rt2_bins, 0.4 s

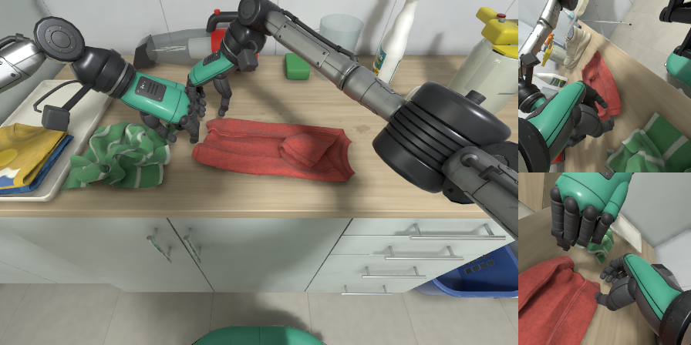R 583 109 930, 0 4 -100, 1 100 4, 28, tips 15 25 124, 21 68 125, 4 69 125, -12 70 122, -27 71 109. L 479 152 947, 23 -3 -97, 10 99 -1, 14, tips 15 -26 124, 15 -68 126, 6 -43 74, -10 -40 66, -21 -39 59. Base. Head 0 46. Camera 131 0 1294, 61 0 -80, 0 -100 0

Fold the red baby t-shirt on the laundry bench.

0 128 128 128 128 128 128 180 128 128 128 128 128 128 128 128 128 128 128 128 128 128 128 130 115 120 128 124 99 218 128 128 128 128 128 128 128 128 128 128 128 128 128 128 128 128 128 128 128 128
